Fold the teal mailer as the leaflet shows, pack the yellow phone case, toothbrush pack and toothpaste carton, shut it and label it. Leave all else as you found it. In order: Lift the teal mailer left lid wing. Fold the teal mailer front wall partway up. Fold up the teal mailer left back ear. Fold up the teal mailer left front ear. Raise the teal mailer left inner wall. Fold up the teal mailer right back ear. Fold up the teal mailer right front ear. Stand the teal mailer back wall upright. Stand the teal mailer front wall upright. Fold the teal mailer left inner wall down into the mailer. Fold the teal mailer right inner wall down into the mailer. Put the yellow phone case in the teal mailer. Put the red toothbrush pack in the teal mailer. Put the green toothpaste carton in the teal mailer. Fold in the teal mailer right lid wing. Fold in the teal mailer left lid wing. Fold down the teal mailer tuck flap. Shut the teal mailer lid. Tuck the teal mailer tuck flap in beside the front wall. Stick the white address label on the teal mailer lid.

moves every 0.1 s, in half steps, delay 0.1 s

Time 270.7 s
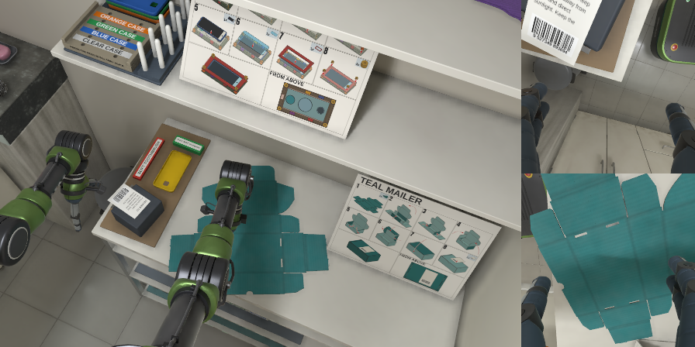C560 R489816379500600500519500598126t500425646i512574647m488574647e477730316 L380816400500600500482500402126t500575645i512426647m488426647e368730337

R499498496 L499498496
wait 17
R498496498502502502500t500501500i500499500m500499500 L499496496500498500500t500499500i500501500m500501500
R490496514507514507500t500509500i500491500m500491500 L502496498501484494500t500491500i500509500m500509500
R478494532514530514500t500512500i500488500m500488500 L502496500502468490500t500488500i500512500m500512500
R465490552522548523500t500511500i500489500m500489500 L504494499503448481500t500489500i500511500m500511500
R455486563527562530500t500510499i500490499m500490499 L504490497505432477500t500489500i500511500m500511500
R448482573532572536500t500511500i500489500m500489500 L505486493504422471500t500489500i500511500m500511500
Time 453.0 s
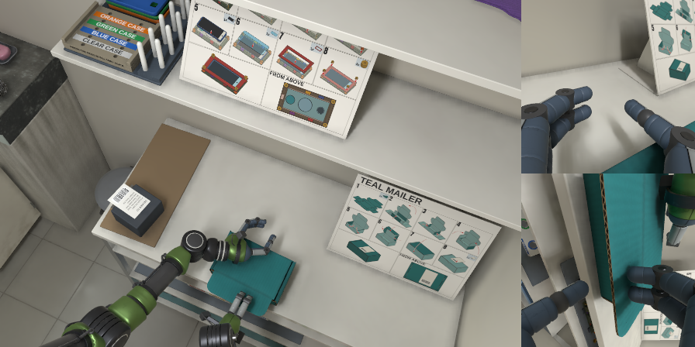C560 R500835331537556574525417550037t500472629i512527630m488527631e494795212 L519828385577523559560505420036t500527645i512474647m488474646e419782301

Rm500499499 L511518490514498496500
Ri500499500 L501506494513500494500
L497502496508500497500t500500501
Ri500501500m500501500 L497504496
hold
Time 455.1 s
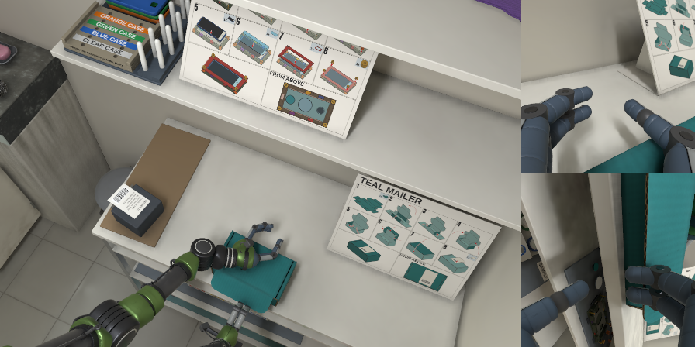C560 R499851329541541582518409537035t500472629i512524630m488525630e495794207 L522831384577517561561509421035t500527646i512474647m488474646e421780302

R506480513i500502501m500501501 L498512498472498514500t500501500
R506476515i500503501m500502501 L498512498466500517500
R509474521i500504501m500503501 L495514497465500520500
R514472528m500504501 L495514495463502520500
R515470534i500505502m500505502 L495516495463502520500t500502500
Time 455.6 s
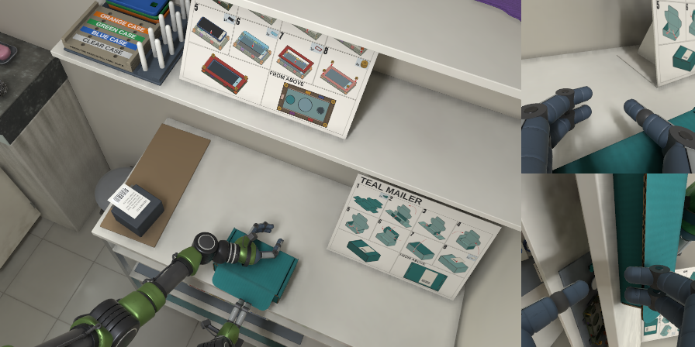C560 R501847332541541582518409537034t500472629i512524630m488523630e494795209 L522833384574538556561498421035t500526646i512474647m488474646e422779304

R516468538 L495518495463502520500
R518468536498500502500i500505502m500505502 L493518493463500522500
R517466534494500503500m500505502 L493518491463500522500
R515466534492500503500 L492518489465502521500t500502500
R515466532489500506500i500503501 L492516489468502519500
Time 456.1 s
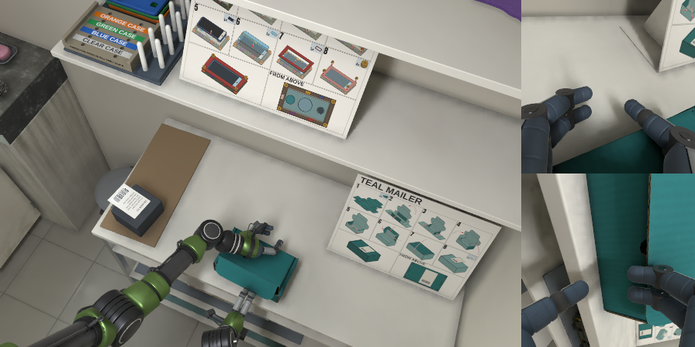C560 R504841338540543581519410538038t500472629i512528631m488527631e493795215 L522836384567561542563485423035t500527646i512474647m488474646e425774309

R515470532481500509500i500502501 L495512491483502511500
R515474530475500512500 L495508493498502502500
R511482523479500509500i500501500
Ri500500499 Lm500499500
Ri500499500m500501500
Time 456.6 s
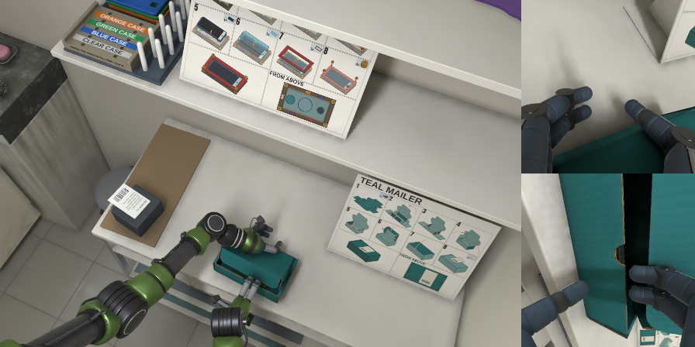C560 R507837344537555575524416549039t500472629i512529631m488528631e492795225 L522836384564568536563481425036t500528645i512474647m488474646e427772311

Ri500499500
hold
Ri500499499
R501496504504502499500 L495506497508500497500
R503498506510504497500i500499499 L498504500517500493500
R503500508515504494500i500499500 L500502500525500490500
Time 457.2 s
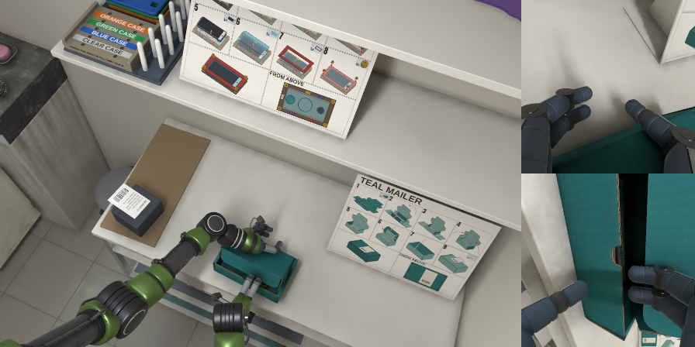C560 R507837344538555575525416549038t500472629i512527630m488527631e492795225 L522836384564567537563482424037t500528645i512474647m488474646e426773311

R503502506519502491500 L500500500528502488500t500499500
R503502504521502491500m500502501 L498500498530502485500
R502504502519500491500 L498498498530500483500
R500504500517500491500i500501501 L497498496530500483500
R500502500515500492500 L497498496530500483500
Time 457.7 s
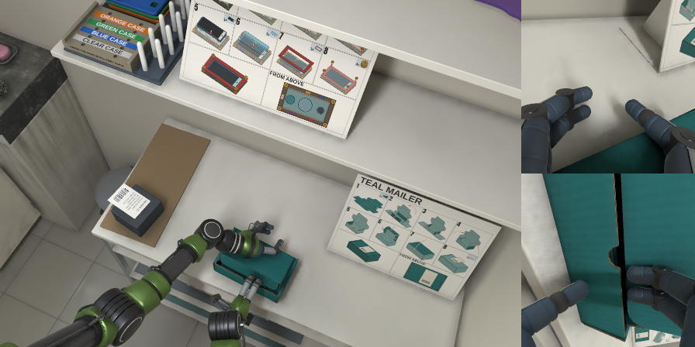C560 R507837345542542581520409537037t500472629i512526630m488527630e493795220 L522835385570553548561491422037t500528645i512474647m488474646e424777307

R498500500513500492500 L497498494530500485500
R500500500509500495500 L495498495530500485500
R500500500506500497500 L495498495526500486500
R500500500i500502501
R500498500502500500500 Lt500499501
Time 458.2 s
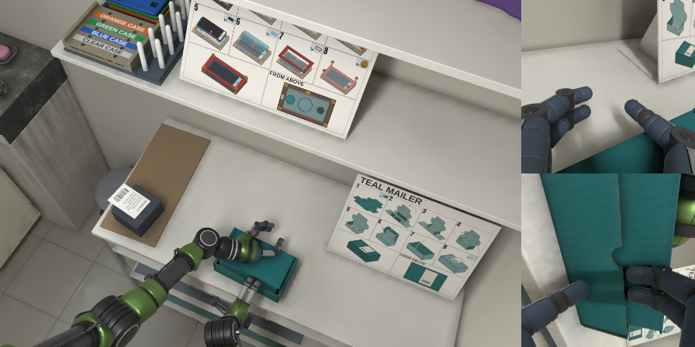C560 R507838345544533583516406529037t500472629i512526630m488527630e493795218 L523833385574537557561500421036t500527645i512474647m488474646e422779304

Ri500503501
hold
R500498502
R500498500i500504501
R495496493496500503500m500503501 L495504495507500495500t500500499
R489492483492498503500i500504502 L495504495511500494500
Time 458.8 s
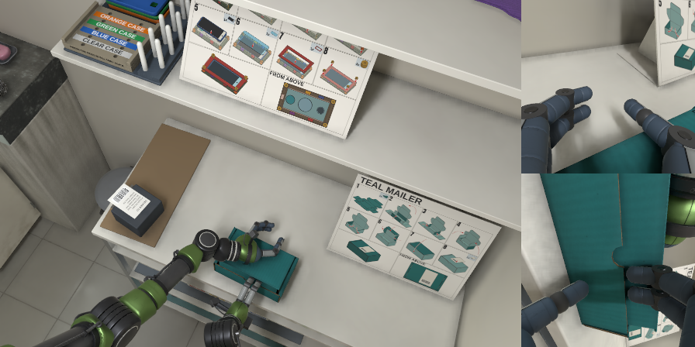C560 R507837345544533584516406529038t500472629i512527630m488527631e493795217 L523832385574535557561501421035t500527646i512474647m488474646e422779304

R481486468487498506500m500502501 L495502495517500491500
R477478457481500509500i500499500m500499500 L495500495523500489500
R474472451479500511500i500498499 L495498493526500486500t500501500
R474466451479500511500m500498499 L495496493528500486500
R477464455481500509500 L495498493526500486500
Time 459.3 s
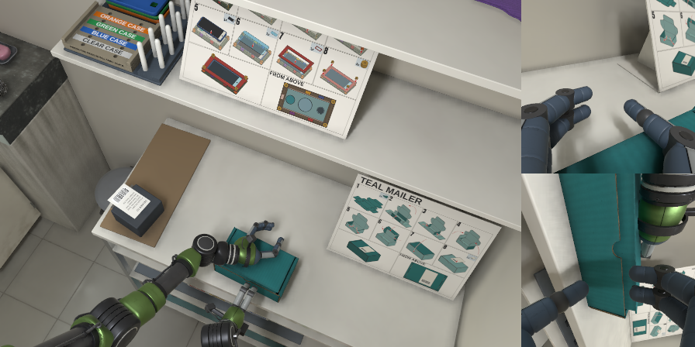C560 R503833336541546579522411540039t500472629i512528631m488528631e493795214 L523831385576521561561507421035t500527645i512474647m488474646e422779303

R480464461483500509500 L495498495523500489500
R486474474489500506500i500499500
hold
L497498496496500503500t500501500
L498490498487500506500
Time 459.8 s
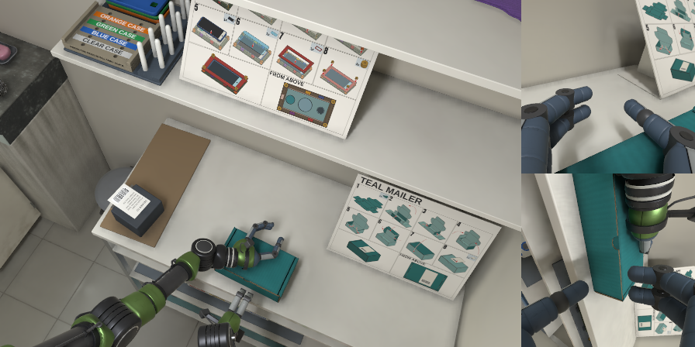C560 R500829331539553575525415547038t500472629i512527631m488527631e494795212 L522830385577514563562511422035t500527645i512474647m488474646e422779304

L498476498475500512500t500502500
L498462500466500515500
L498454500463500520500t500500501
L498452500463500520500t500499500
L498466500472500514500
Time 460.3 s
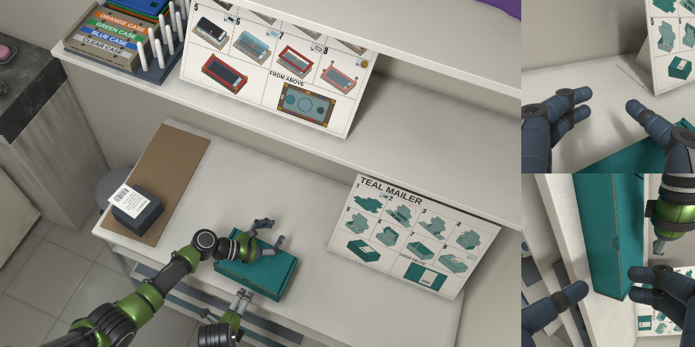C560 R500829331539553575525415547038t500472629i512527631m488527631e494795212 L523824385574536556560500420037t500528646i512474647m488474646e420782301

hold
hold
hold
hold
R505496505497508507500t500504500i500496500m500496500 L473498506515510504500t500496500i500504500m500504500
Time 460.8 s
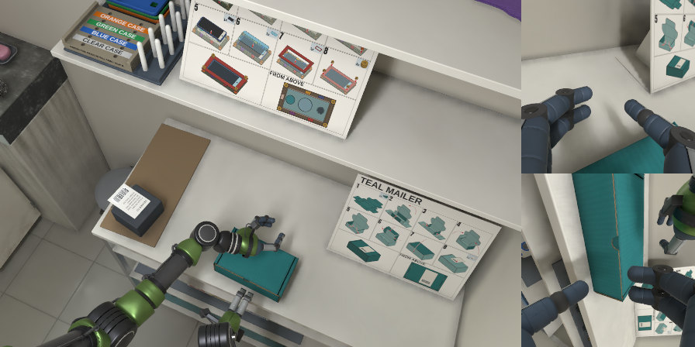C560 R500829331539553575525415547038t500472629i512527631m488527631e494795212 L522822385573542554561496421036t500527645i512474647m488474646e420781301

R514494514494518515500t500505500i500495500m500495500 L444498517530520510500t500495500i500505500m500505500
R522492525490528526500t500505500i500495500m500495500 L405498528547534515500i500504500
R529490532487534532500t500505500i500495500m500495500 L378496535558546520500t500497499i500503499
R534486539484540539500t500501500i500499500m500499500 L358494536566556524500t500499500i500501500
R539484543481542545500t500503499i500497499m500497499 L350490535569562526500m500501500
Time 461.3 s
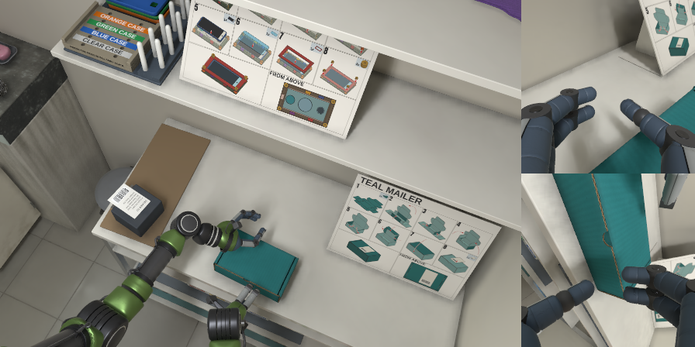C560 R505828336541566563549426546025t500479629i512521631m488521631e492795225 L503822390582534547538530412026t500522645i512479646m488478646e412783304

R543484542479544548500t500501500i500499500m500499500 L346486535569564526500
R545484542477546548500t500503499i500498499m500498499 L344482536567566526500
R545484544477546548500t500500501i500499500m500499500 L344480538562566525500
R545484546477546548500t500501500i500499500m500499500 L344480540556566526500
R547484543479546548500t500499501 L344480542553564528500
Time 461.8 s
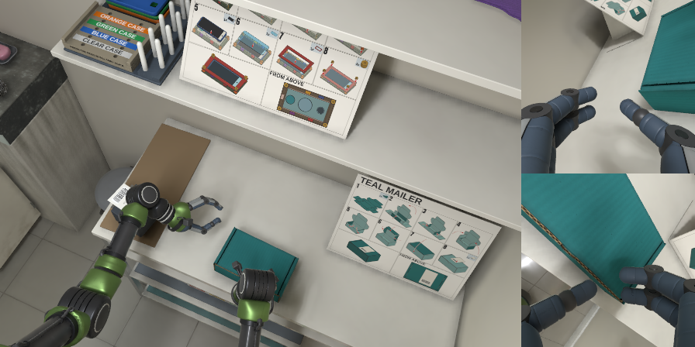C560 R514825346531587537584457533022t500480629i512519630m488519630e497791248 L471819398592533521489572432026t500522645i512479647m488479646e402779314

R547484543481546547500 L347482543549562529500
R547486543483548547500 L347484545547562531500
R547488543483550547500 L349486547545564532500
R547490543485550547500 L349490547546564534500
R547490543487550546500 L349492547544566534500
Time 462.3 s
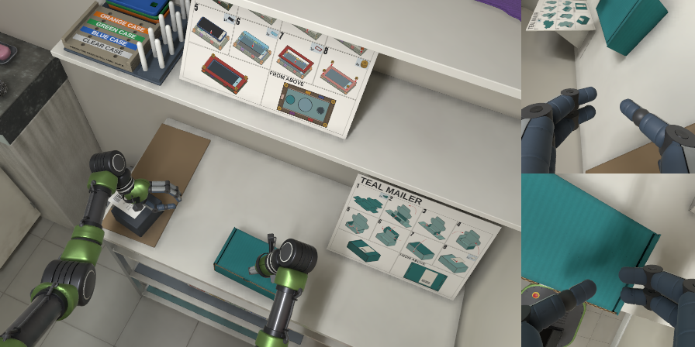C560 R523823355507598517600492502022t500480630i512519630m488519630e508783266 L438817407586551493450583475026t500522645i512479647m488479646e394768329

R545492542489550546500 L349492545542566536500
R542492540488548544500 L348492541540566536500
R538494535490544540500 L352490538536566537500
R535494529491540534500 L355490534532564538500
R528496524492532527500 L375488529525556535500
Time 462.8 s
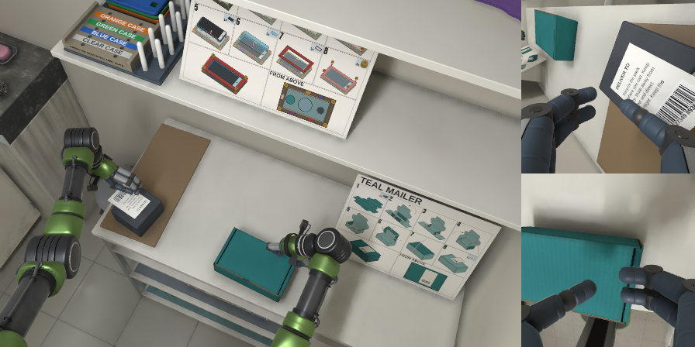C560 R531822364481598510592522468022t500480630i512519630m488519630e519774275 L406816416562574474430567526026t500522645i512479647m488479646e387756339

R523496517495526521500 L400490521518544528500
R514498510498516512500 L439492513513528518500
R507498503 L470494504
hold
hold
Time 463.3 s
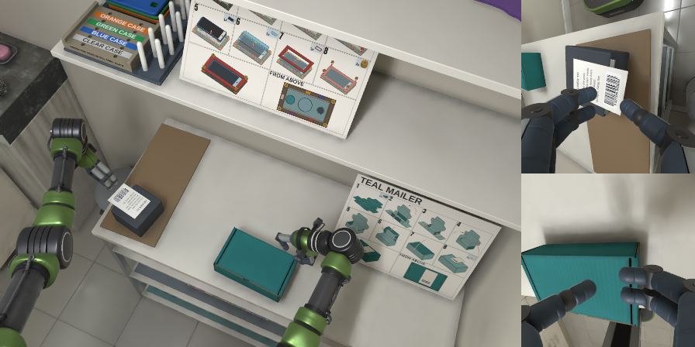C560 R534822367472596510585529457022t500480630i512519630m488519630e523771277 L392815419546584470430555545026t500522645i512479647m488479646e384753340

R499498496500500500500
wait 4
L503496495
hold
hold
hold
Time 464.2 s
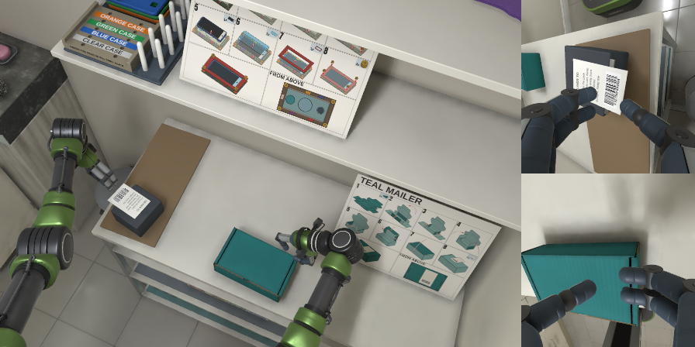C560 R534822366472596510585529457022t500480630i512519630m488519630e523771277 L392815419546584470430555546026t500522645i512479647m488479646e385753340

L504524497500502500500
L508548501
L512560502500502500500
L514556502500502500500
L515544494
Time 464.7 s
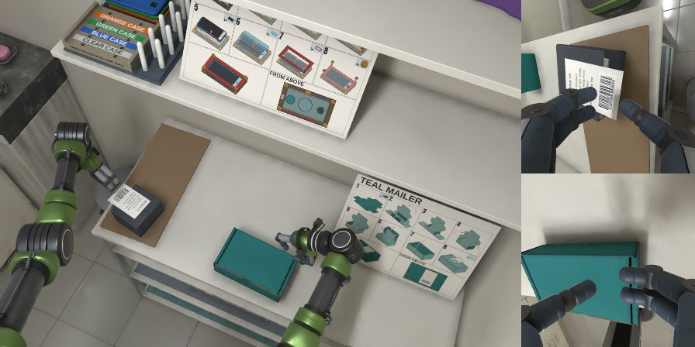C560 R534822366473596510585529457022t500480630i512519630m488519630e523771277 L394823419546584469430555546026t500522645i512479647m488479646e385748344

R501498496 L516528487
L520514483
L523502480
L521492481
L518484483
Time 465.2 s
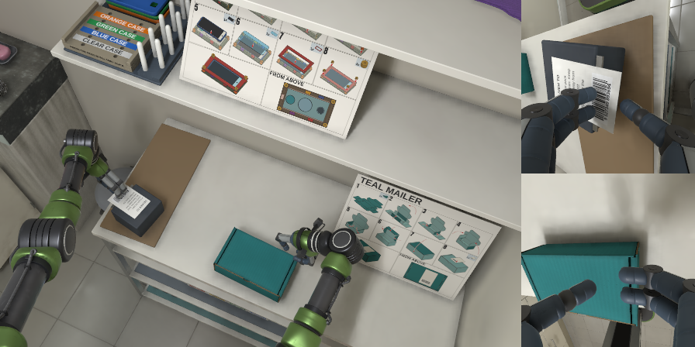C560 R534822366473596510585529457022t500480630i512519630m488519630e523771277 L398828418545584469431555547026t500522645i512479647m488479646e387752341

L512478486
L510476488
hold
hold
hold
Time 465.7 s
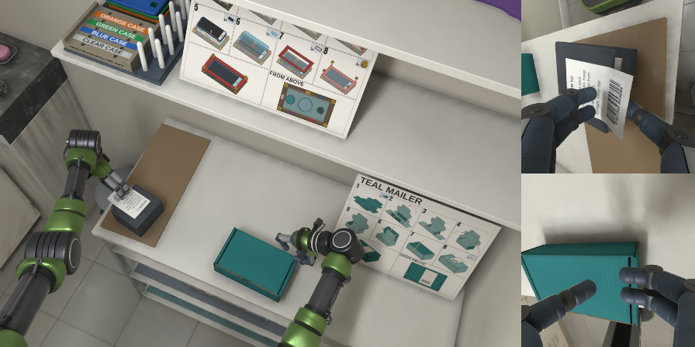C560 R534822366472596510585529457022t500480630i512519630m488519630e523771277 L400825416545584469430555547026t500522645i512479647m488479646e388756338

L501496496
hold
hold
hold
L499494496t500495500i500505500m500505500
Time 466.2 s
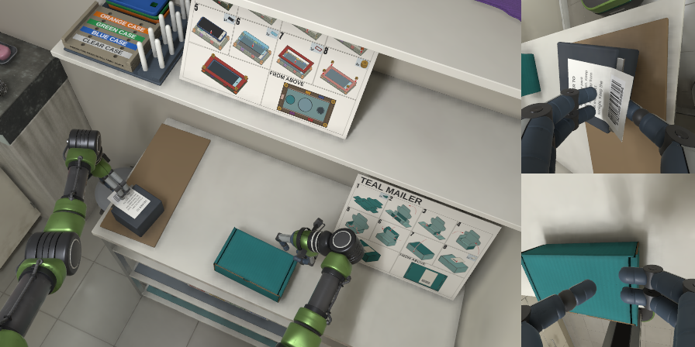C560 R534822366472596510585529457022t500480630i512519630m488519630e523771277 L400825416545584469431555547026t500522645i512479647m488479646e388756338

L498492498
L496494501t500495500i500505500
L494498501t500495500i500505500m500505500
L492502501t500495500i500505500m500505500
L492504501t500495500i500505500m500505500
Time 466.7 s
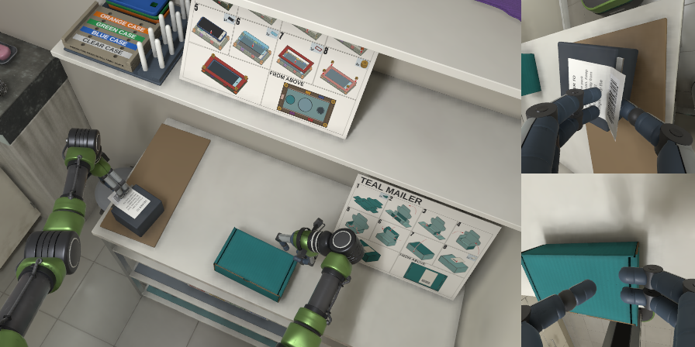C560 R534822366472596510585529457022t500480630i512519630m488519630e523771277 L399824416545584469431555547013t500515645i512485647m488485647e388755339

L492504501t500495500i500505500m500505500
L494502499t500495500i500505500m500505500
Lt500495500i500505500m500505500
L499498496t500495500i500505500m500505500
L501496494t500499499i500501499m500501499
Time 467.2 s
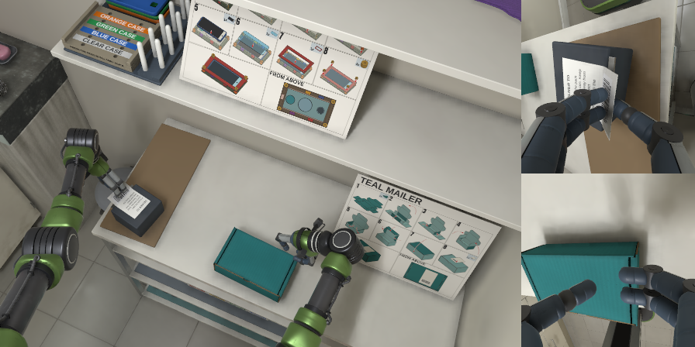C560 R534822366472596510585529457022t500480630i512519630m488519630e523771277 L398825417545584469431555547000t500509646i512492647m488491647e387753340

L503492493t500489494i500509495m500508496
L503486493t500479487i500517491m500517491
L503478493t500473482i500523487m500522488
L503470493t500475484i500522488
L505460493t500476485
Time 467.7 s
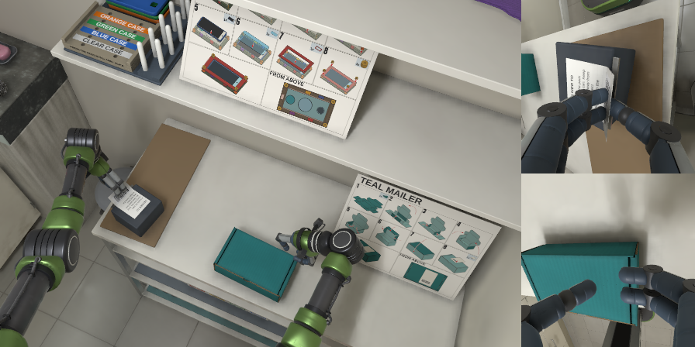C560 R534822366472596510585529457022t500480630i512519630m488519630e523771277 L399823417545584469431555546000t500504643i512493646m488493646e388755339

L511438490t500478486i500522488
L520418485500498498500
L545410475501486494500
L573418463500470488500
L603434448502456484500
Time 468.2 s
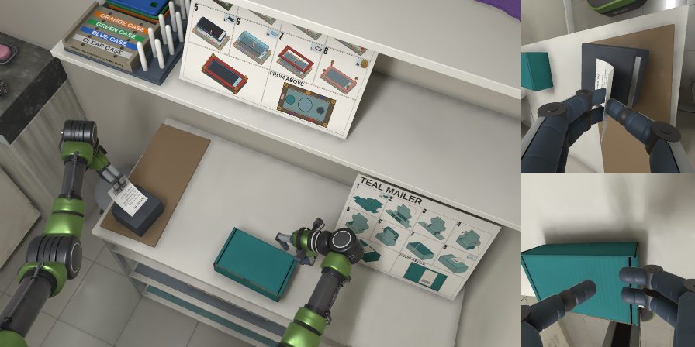C560 R534822366472596510585529457022t500480630i512519630m488519630e523771277 L404809414548583472429556544000t500504643i512493646m488493646e390762334

L622450437503446479500
L635466429505442477500
L641480426506440475500
L642492424508440474500
L642500424511440476500t500479487m500522488
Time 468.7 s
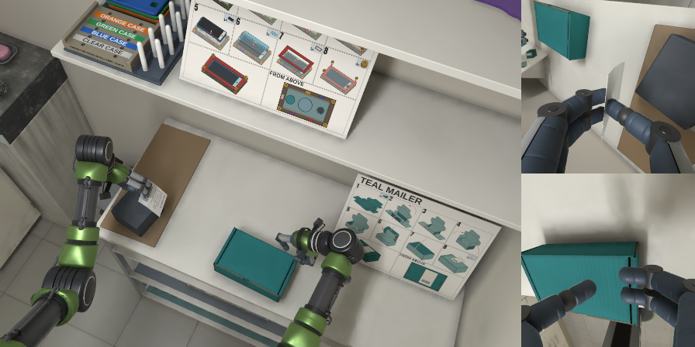C560 R534822366472596510585529457022t500480630i512519630m488519630e523771277 L431800402566575499426565517000t500504643i512493646m488493646e398778316

L640506422511440476500
L640510420510438474500
L640514420508438474500
L637518419508440474500
L637520419508440474500
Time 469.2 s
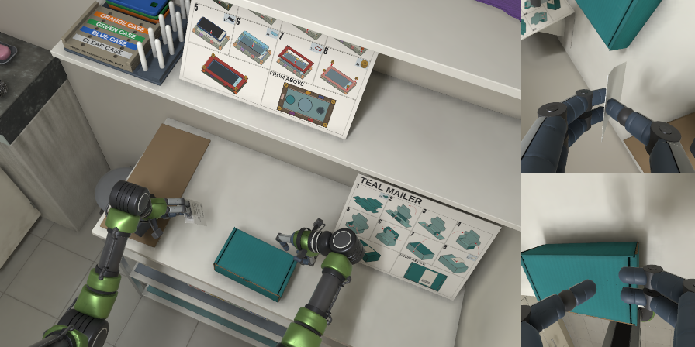C560 R534822366472596510585529457022t500480630i512519630m488519630e523771277 L462802387570562536437577491000t500504643i512493646m488493646e404789293

L637522417510440474500
L637522417510440472500
L635522417510442470500
L633522419509444468500
L629522420509448468500
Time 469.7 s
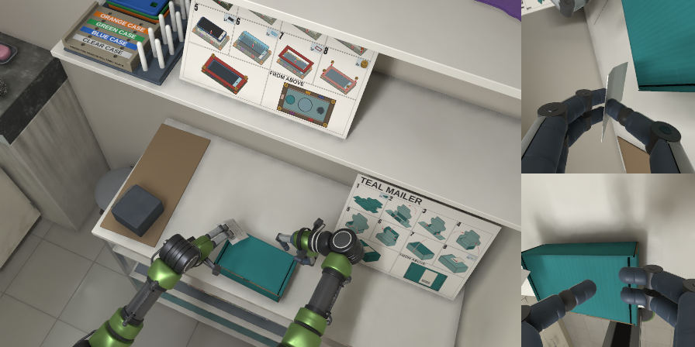C560 R534822366472596510585529457022t500480630i512519630m488519630e523771277 L491807370557546568461588474000t500504643i512493646m488493646e408792278

L611520429508456473500
L588516438505466477500
L553508460502478486500
Lt500480488i500523487m500523487
hold
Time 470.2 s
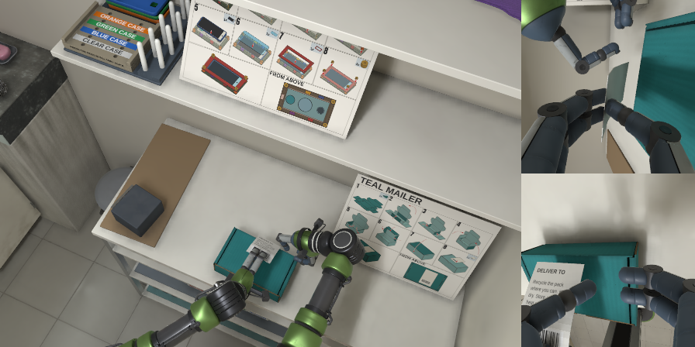C560 R535822366472596510585529457022t500480630i512519630m488519630e523771277 L511810358542534584484594470000t500504643i512493646m488493646e416791276

hold
hold
hold
hold
hold
L494500501
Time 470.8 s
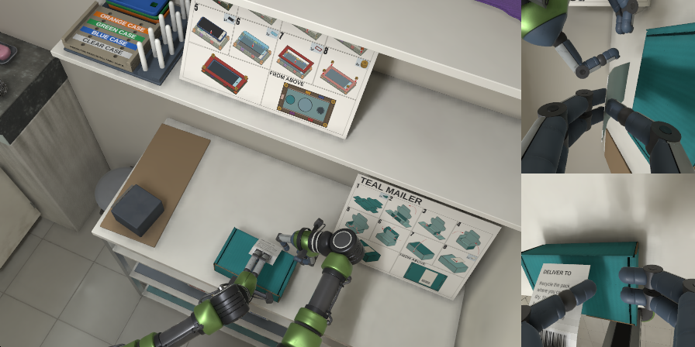C560 R535822366472596510585529457022t500480630i512519630m488519630e523771277 L512810358542534584484594470000t500504643i512494646m488493646e416791276

hold
hold
hold
hold
R480502503 L498512498
R465506507 L497526496
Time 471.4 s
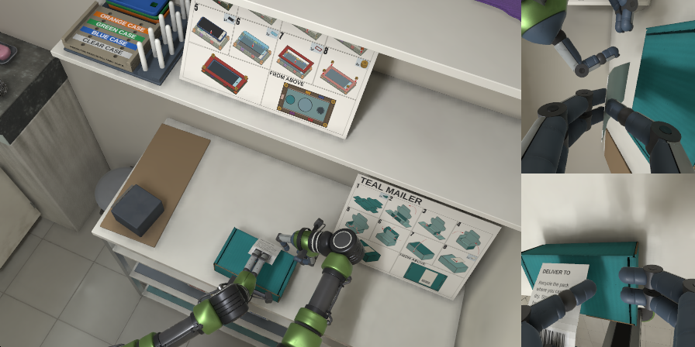C560 R534822366472596510585529457022t500480630i512519630m488519630e523771277 L511811358542534584485594470000t500504643i512494646m488493646e415791276

R449510510 L497538494
R445510510 L495538491
R443510511 L492536487t500480489m500523486
R443510513502500500500 L492530485500502500500
R443510511 L491530483494502503500
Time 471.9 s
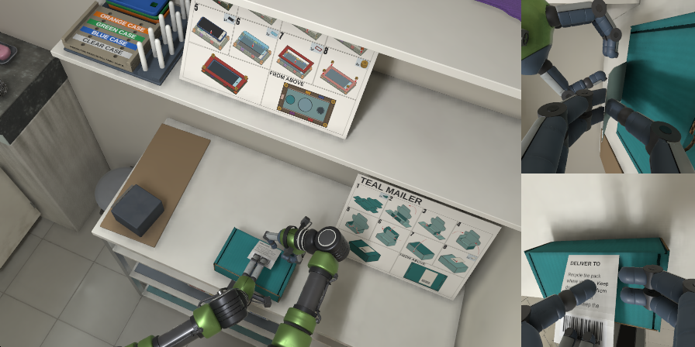C560 R523824369472596510585529457022t500480630i512519630m488519630e517773277 L510819356542534584484594470000t500505643i512494646m488494645e413792274

R445512510 L491528483487500506500
R451510509 L491526483477500511500
R459510510502502500500 L492522485474500512500
R472514504 L494514489479500509500
R484520500 L495508495489500506500
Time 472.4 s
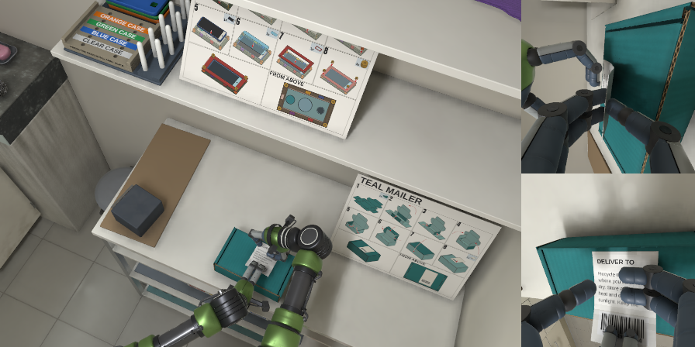C560 R514827371473596511585529456022t500480630i512519630m488519630e513775276 L509825353540548578478588457000t500505643i512494646m488494645e415791276

R493526495
R495528495 L498498498
R495530495
R495528495
R497522494m500500501
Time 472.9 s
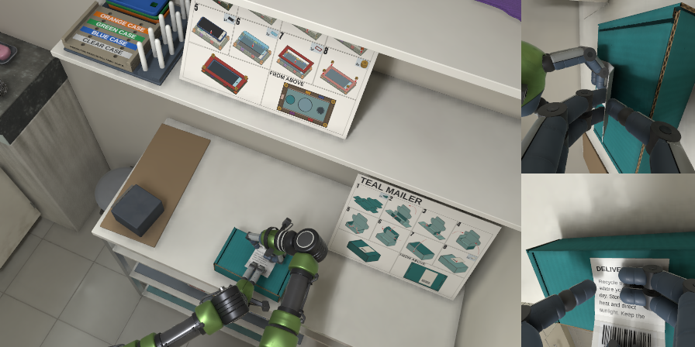C560 R513832371473596512585529456021t500480630i512518630m488518629e513775276 L509825353539550577477587456000t500505643i512494646m488494645e415791276

R495522495i500501501m500501502
Ri500502502
Ri500503503m500502502
hold
Ri500504504m500503503
L498500498496500501500t500490495i500512494m500512494
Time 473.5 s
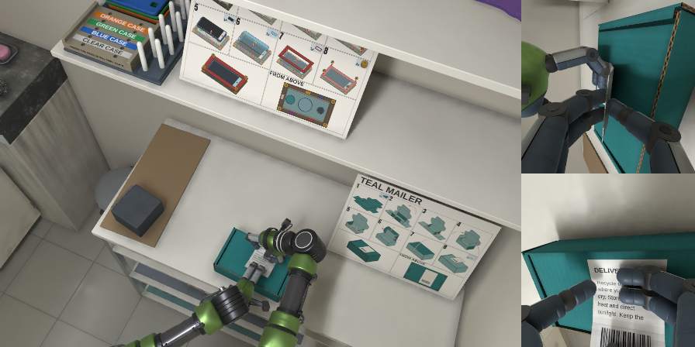C560 R513832371475596512585528456020t500480630i512517629m488517629e512775276 L509825353539550577477587456000t500505643i512494646m488494645e416791276

Ri500505504 L498498498492498503500t500499500i500501500m500501500
Rm500504503 L498498498485498508500t500502500i500499500m500499500
Ri500505504 L500496500479498511500t500503500i500497500m500497500
L500496502475500512500t500503499i500496499m500496499
Ri500506504m500504503 L501494504475500512500t500508500i500491500m500492500
